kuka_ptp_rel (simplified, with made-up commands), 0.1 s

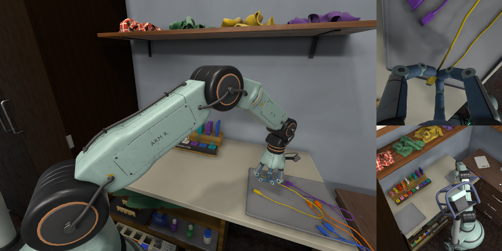R joints 38 52 68 4 56 149, 494 -387 55, 0 0 -100, -99 15 0, 5, tips 0 -15 132, 1 2 132, -12 8 132. Torso joints 309. Base. Camera -149 -291 551, 85 35 -40, 38 -93 0

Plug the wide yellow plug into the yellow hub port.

PTP_REL {A1 0.02, A2 -0.24, A3 0.09, A4 0.15, A5 -0.09, A6 -0.09}
GRIP(0.3)
